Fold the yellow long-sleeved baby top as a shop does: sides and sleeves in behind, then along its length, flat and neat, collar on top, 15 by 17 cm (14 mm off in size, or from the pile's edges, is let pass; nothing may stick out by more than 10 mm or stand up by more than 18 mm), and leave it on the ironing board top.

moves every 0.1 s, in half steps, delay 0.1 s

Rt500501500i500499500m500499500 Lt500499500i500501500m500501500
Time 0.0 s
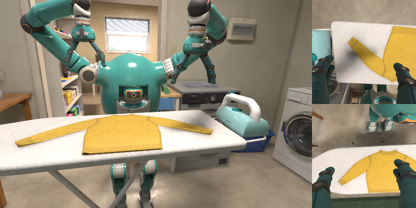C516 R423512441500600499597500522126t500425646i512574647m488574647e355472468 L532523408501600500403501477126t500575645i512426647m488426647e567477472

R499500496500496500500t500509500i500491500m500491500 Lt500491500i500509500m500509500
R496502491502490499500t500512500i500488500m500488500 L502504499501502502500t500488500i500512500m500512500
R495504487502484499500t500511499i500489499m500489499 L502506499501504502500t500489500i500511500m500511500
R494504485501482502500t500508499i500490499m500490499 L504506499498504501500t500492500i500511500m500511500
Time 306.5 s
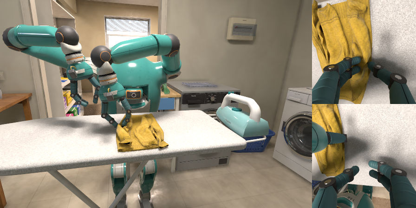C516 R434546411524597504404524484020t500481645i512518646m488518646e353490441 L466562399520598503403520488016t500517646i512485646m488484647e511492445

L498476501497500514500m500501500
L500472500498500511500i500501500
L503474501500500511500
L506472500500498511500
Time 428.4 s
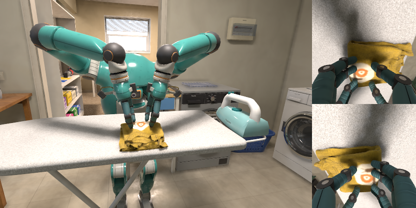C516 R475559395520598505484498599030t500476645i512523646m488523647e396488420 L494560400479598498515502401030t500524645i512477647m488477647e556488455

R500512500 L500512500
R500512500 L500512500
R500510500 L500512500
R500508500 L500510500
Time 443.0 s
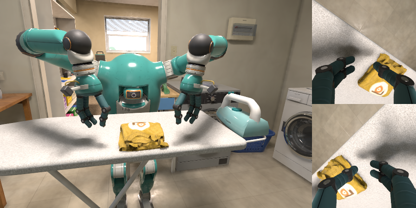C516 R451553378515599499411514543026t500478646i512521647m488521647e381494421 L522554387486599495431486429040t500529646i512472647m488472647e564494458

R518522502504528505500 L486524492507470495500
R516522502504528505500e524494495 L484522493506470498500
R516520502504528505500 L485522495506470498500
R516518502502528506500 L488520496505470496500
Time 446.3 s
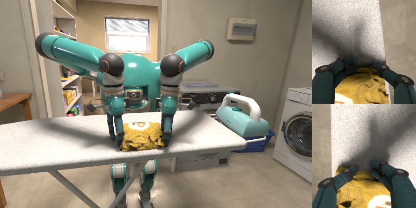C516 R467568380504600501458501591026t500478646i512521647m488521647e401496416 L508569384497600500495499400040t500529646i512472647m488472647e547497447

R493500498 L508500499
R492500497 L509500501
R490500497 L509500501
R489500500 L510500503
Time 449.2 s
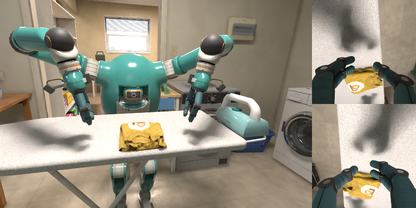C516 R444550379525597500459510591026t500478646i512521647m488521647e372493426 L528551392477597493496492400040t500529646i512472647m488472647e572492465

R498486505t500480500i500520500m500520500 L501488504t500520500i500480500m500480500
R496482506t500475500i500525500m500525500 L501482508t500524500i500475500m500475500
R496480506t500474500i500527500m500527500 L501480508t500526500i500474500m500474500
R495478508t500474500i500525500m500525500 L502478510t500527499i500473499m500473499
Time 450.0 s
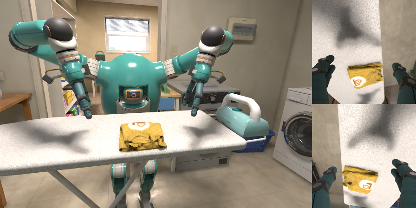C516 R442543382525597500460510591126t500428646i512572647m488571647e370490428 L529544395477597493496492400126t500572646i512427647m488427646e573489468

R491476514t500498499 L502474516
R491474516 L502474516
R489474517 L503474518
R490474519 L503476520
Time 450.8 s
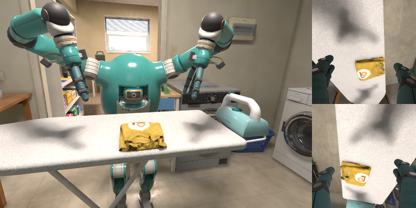C516 R439533388525597500460510591126t500425645i512574647m488574647e365487433 L529534403477597493496492400126t500575645i512426647m488426646e575484475

R488480524 L503478525497500499500
R486480525496500501500 L502480527497500499500
R488482524 L502480527497500499500
R488484524497500503500 L502482527497500497500
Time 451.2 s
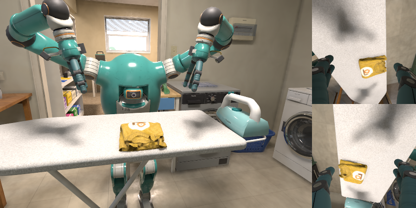C516 R436528394524597499459512591126t500425645i512574647m488574647e362486437 L530528409478597491496490401126t500575645i512426647m488426646e578483479

R488484524 L504484526
R488486524496500501500 L504484526499500496500
R487488522 L501484525497500497500
R487488522496500501500 L500488523e513506517
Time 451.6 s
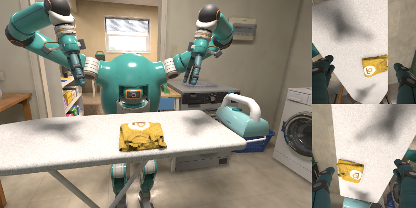C516 R433524399523597496460513590126t500425645i512574647m488574647e358485440 L531525414480597489496488401126t500575645i512426647m488426646e580481484

R489490521496502501500 L502490523497500499500e513510512
R492492518e488508507 L503492520
R493494516498500501500 L502492516499500498500
R493498509 L502494510
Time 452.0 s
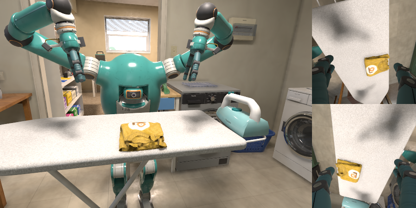C516 R431522403522597493460515590126t500425645i512574647m488574647e355486442 L531522419481597487496486401126t500575645i512426647m488426646e582483488

hold
L500500500500500500500
hold
hold
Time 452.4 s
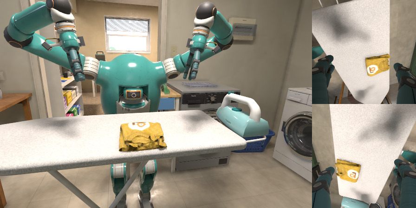C516 R430522405522597493460516590126t500425645i512574647m488574647e354486443 L531521421481597487496486401126t500575645i512426647m488426646e583483488

hold
hold
hold
hold
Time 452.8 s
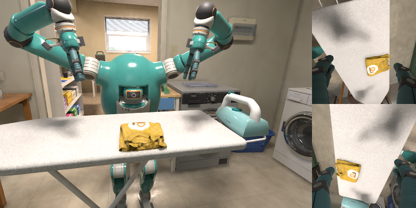C516 R430522405522597493460516590126t500425645i512574647m488574647e354486443 L531521420481597487496486401126t500575645i512426647m488426646e583483488

hold
hold
hold
hold
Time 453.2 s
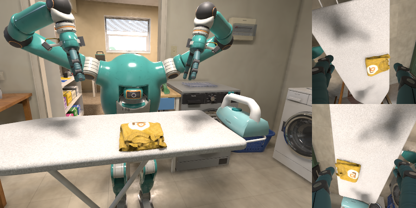C516 R430522405522597493460515590126t500425645i512574647m488574647e354486443 L531521420481597487496486401126t500575645i512426647m488426646e583483488

done
